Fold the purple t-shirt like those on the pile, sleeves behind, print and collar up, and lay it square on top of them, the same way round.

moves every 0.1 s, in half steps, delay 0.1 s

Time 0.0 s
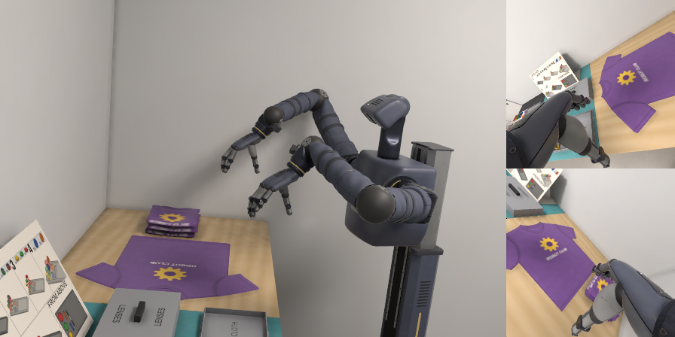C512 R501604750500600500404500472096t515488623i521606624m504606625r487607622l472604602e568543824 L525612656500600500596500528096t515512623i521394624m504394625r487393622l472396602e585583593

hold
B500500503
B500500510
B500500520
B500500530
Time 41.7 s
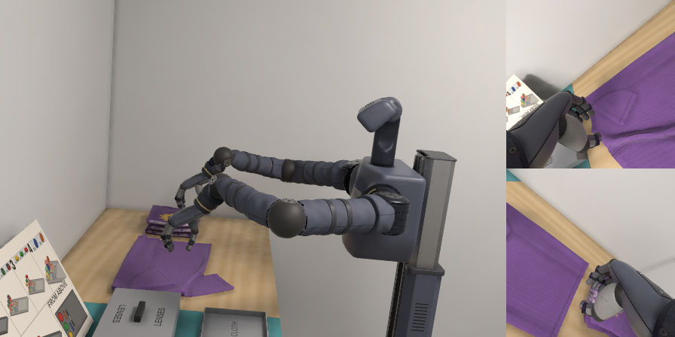C512 R458644750499600500400499498032t515524624i521571625m504570625r488571622l473573609e546611799 L463643653500600500600500502033t515477624i521429625m504429625r487429622l473427610e531595584

R534518504 L559520530
R530522502 L556522527
R527528502 L553526527
R525532501 L548530524
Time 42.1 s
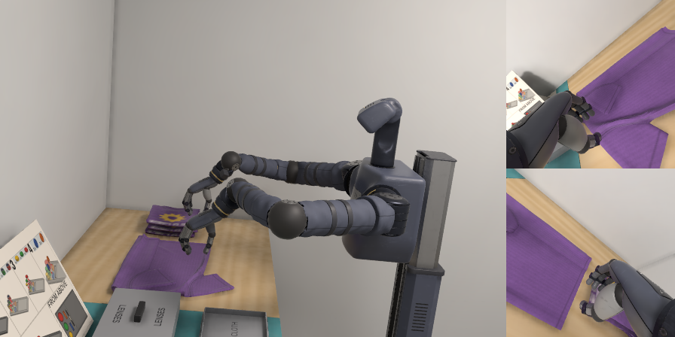C512 R465647751499600500400499498032t515523624i521571625m504570625r488571622l473573609e551613803 L476647659500600500600500502033t515477624i521429625m504429625r487429622l473427610e531595584

R523534501501500499500e515500510 L543534522
R518534499e514502509 L539536521
R516534502 L536536518
R514542500 L534542515
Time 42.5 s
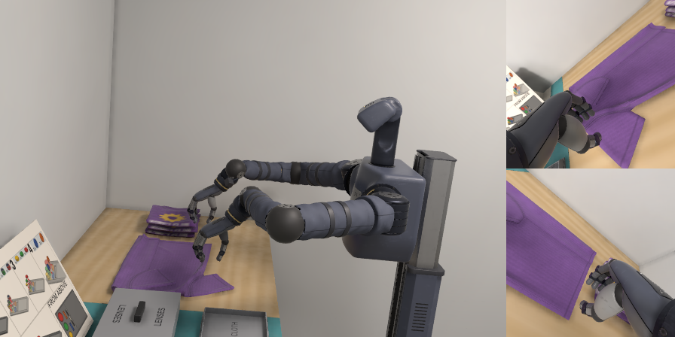C512 R470654751500600500400500498032t515523624i521571625m504570625r488571622l473573609e555614805 L485654664500600500600500502033t515477624i521429625m504429625r487429622l473427610e530599586

R511546500 L529548513
R508550500 L522550512e496520510
R508546500 L517544509e497518508
R506534500 L511534506
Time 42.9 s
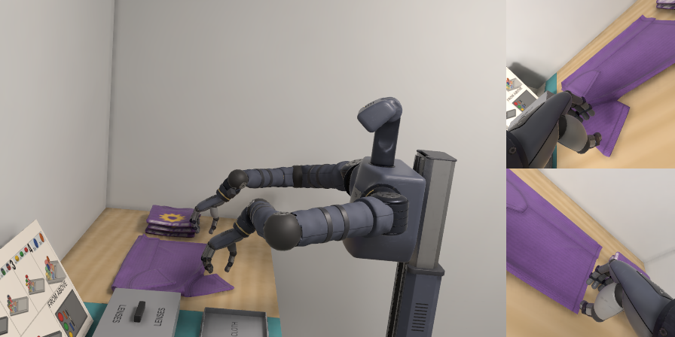C512 R473664751500600500400500498032t515523624i521571625m504570625r488571622l473573609e557618806 L491664667500600500600500502033t515477624i521429625m504429625r487429622l473427610e529604588

R503522500 L507524502
R500512500 L503512500
L503504500
hold
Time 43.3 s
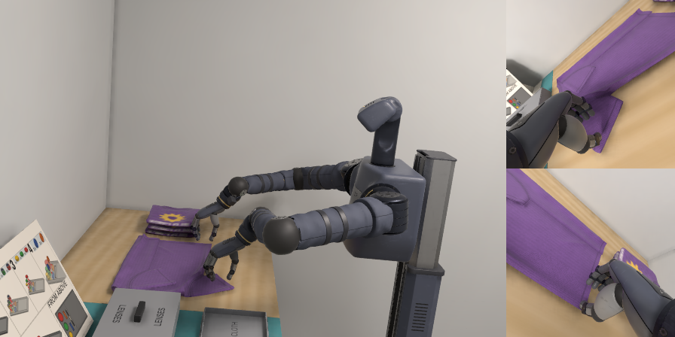C512 R473670751500600500400500498032t515523624i521571625m504570625r488571622l473573609e558620806 L493670668500600500600500502033t515477624i521429625m504429625r487429622l473427610e529607588

hold
hold
R500504500 L499504499
R499510499 L499510499
R499514499 L500516500
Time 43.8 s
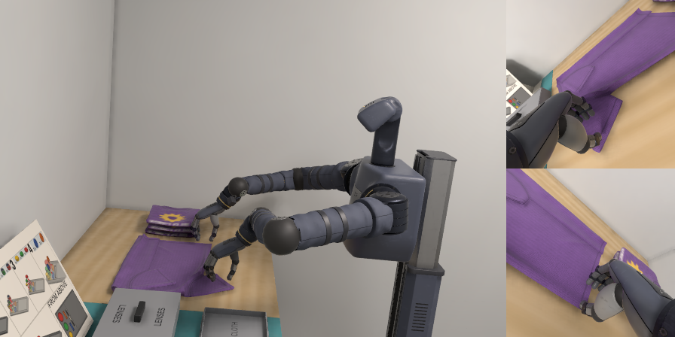C512 R473670751500600500400500498032t515523624i521571625m504570625r488571622l473573609e558620805 L493670668500600500600500502033t515477624i521429625m504429625r487429622l473427610e529608588

R496512498 L500518500
R496510498 L500518500
R499510499 L500516500
R499510499 L500512500
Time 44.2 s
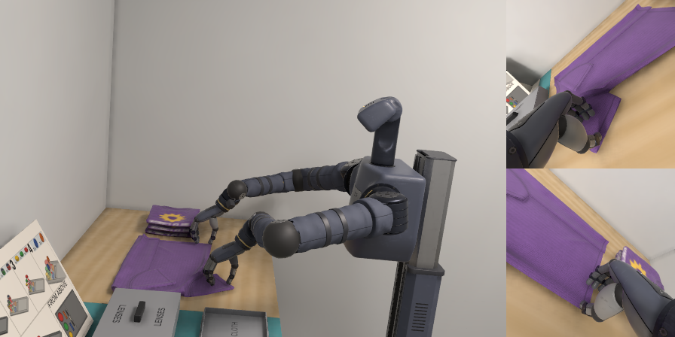C512 R473673751500600500400500498032t515523624i521571625m504570625r488571622l473573609e558621805 L493674668500600500600500502033t515477624i521429625m504429625r487429622l473427610e530609589

R500508500 L500504500
R500506500
R500506500 Li500500501
R500506500 L500504500
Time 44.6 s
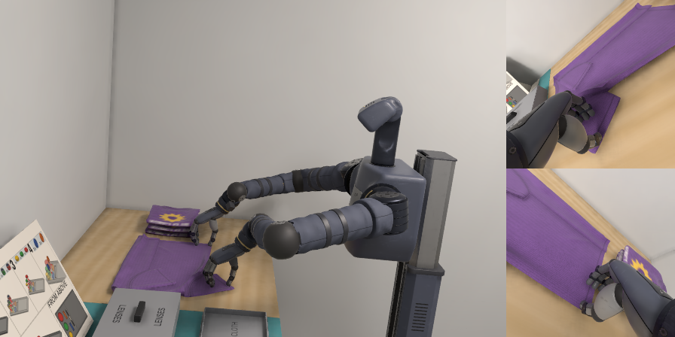C512 R472675750500600500400500498032t515523624i521571625m504570625r488571622l473573609e558622805 L493675668500600500600500502033t515478624i521429625m504429625r487429622l473427610e530610589

R500506500m500501500
R500508500 Lt501500500
L500506500
Li501500500
hold
Ri500500501 Lm501499501
Li500499500
hold
R499508501t500504500i500494500m500496500r500494500l500495500 Lt500495500i500506500m500505500r500506500l500504500
